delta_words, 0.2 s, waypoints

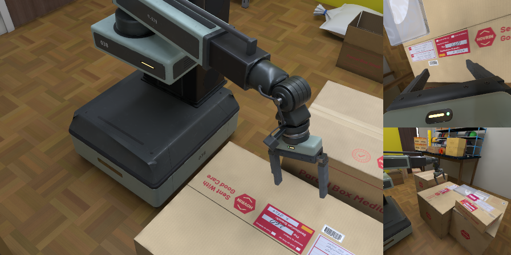R 274 772 577, 21 94 -27, -75 33 57, 110. Camera 1285, 0 70 71, 100 0 0

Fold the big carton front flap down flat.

done
